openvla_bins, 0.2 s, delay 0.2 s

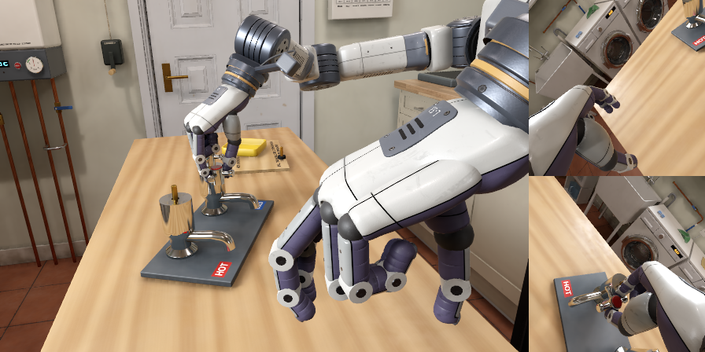R -78 -6 665, 3 94 35, -85 21 -48, 6, tips 16 33 124, 15 62 126, 7 45 62, -10 43 56, -22 42 51. L 74 82 274, 3 93 35, 99 3 -17, 77, tips 15 -1 124, 23 -93 125, 6 -93 125, -10 -40 66, -21 -39 59. Base. Camera 368, -4 -94 -35

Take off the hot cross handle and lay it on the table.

159 148 145 128 128 128 0 128 127 128 128 128 128 128 128 128 128 128 128 128 128 128 128 128 128 128 128 128 205 128 128 128 128 128 128 128 128 128 128 128 128 128 128 128 128 128 128
